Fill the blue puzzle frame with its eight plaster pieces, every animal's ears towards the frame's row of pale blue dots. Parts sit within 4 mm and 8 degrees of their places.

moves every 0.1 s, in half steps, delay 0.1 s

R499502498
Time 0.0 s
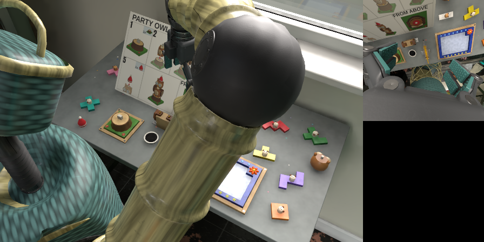C549 R500663428499600500551501414112e515560316

B498500504
B494500515
B489500529
R493500499 B483499544
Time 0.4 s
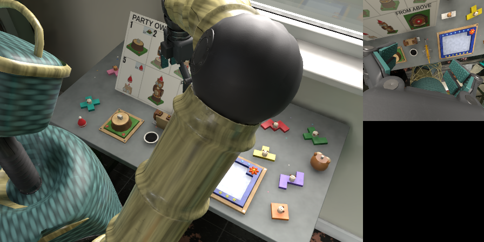C549 R494663430499600500554501416112e514560319

R494500501 B478499556
B474499564
R496500497 B472498570
R496500497 B471498574
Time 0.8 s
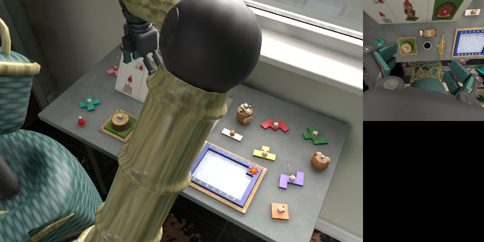C549 R463663437499600500569501427112e504560331

B470498573
B472498567
B475499561
R500502500 B479499552
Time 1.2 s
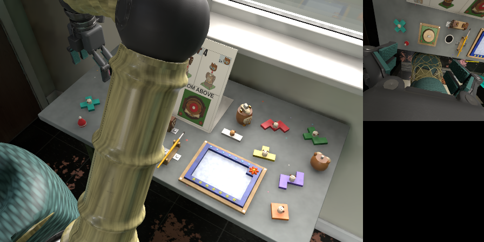C549 R429662437499600500582500443112e490560342

B484499540
B489500526
R503500496
R503502498
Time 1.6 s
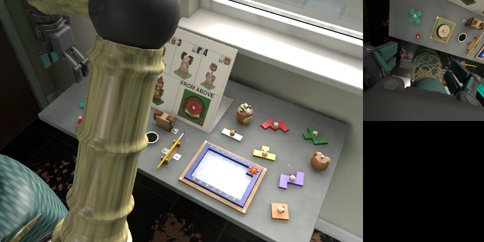C549 R415662434500600500587500450112e484560345

hold
hold
hold
hold
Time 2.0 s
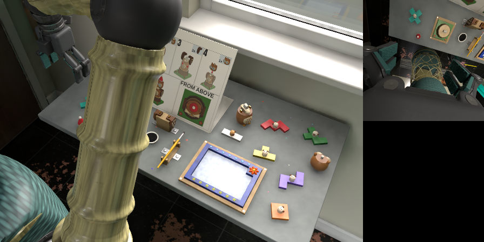C549 R416663434499600500587501450112e485560345

hold
R495508512500486500460
R492516527501470497460
R491528549501464497460
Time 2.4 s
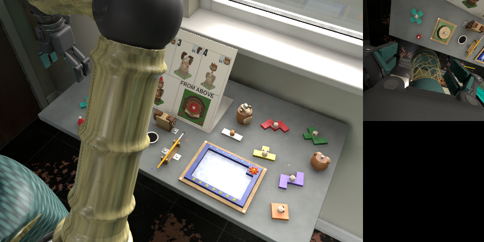C549 R416664438500600500592500460112e485562349

R488534564500464500500
R487542579500464500500e509566598
R485550588500464500460
R486560590501464502460
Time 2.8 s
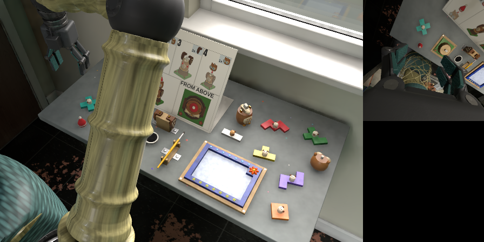C549 R413672454500600499599500486064e485573366

R486570581503464501470
R488584564502462499500e498580583
R491594549502462499500e504582576
R492604534503464501500e506578568
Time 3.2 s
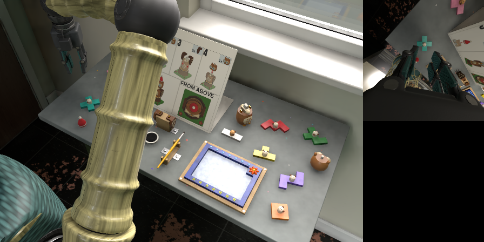C549 R411689469500600499599500514034e484588383

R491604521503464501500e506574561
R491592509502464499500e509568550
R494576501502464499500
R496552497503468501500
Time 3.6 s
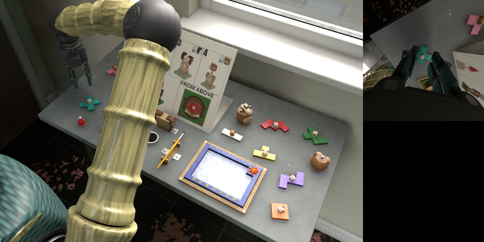C549 R409709473500600499592500540034e485601393

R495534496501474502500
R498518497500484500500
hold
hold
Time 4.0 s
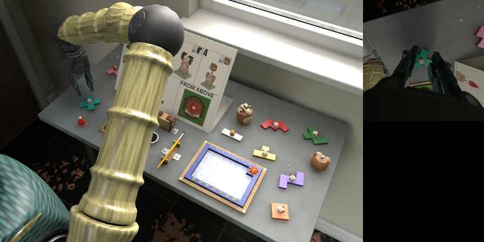C549 R409714472500600500586500552034e486604395

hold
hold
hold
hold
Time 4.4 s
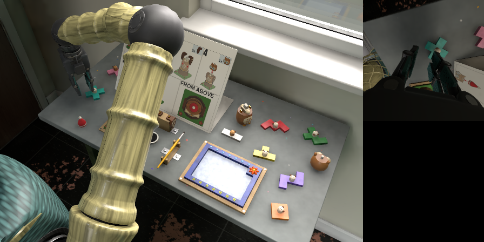C549 R409714472500600500586500551034e486604394

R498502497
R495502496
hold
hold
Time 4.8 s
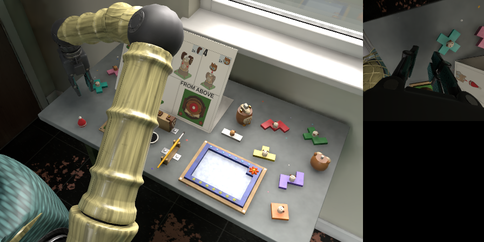C549 R408714472500600500586500551034e485603394

hold
R501498511500486500500
R500496525500470500500
R502498545500456500500e512556530
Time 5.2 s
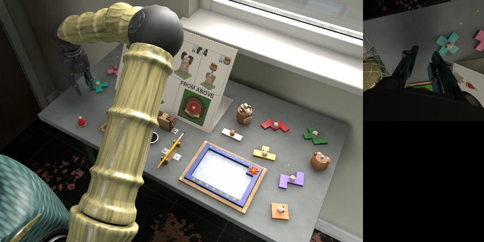C549 R409713475500600500580500560034e486606396

R504502560500448500500e510570538
R508504567500444500500e504572539
R506502561500446500500e496564534
R504500544500456500500e496552525
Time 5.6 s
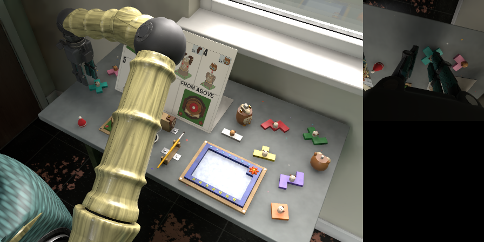C549 R410713488500600499550501587034e486618402

R502500529502470499500e496538518
R501502513502484499500
hold
hold
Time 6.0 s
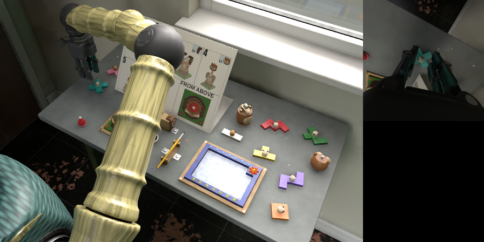C549 R410713492500600499537501593034e486621404

hold
hold
R503520498
R507538496
R509546495
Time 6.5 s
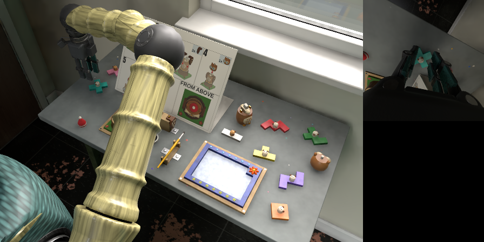C549 R411716492500600500537500593034e486623405

R507542496
R504534495e509534511
R501522497e506530510
R499510498500502500500e501518506
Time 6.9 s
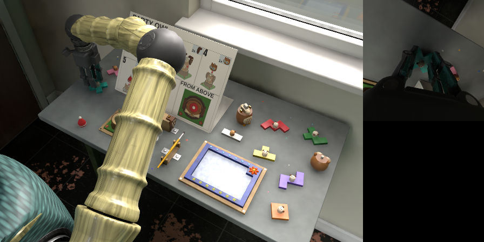C549 R412724492500600500537500593034e488626406

R499504498
hold
R499502498500500500466
R499500498
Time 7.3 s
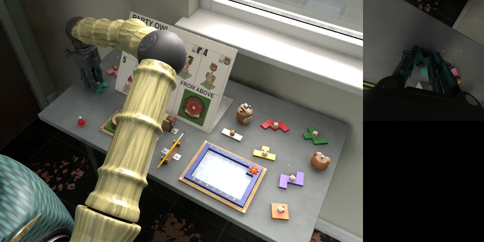C549 R412725492500600499538501593034e487626406

hold
hold
hold
hold
R499486498
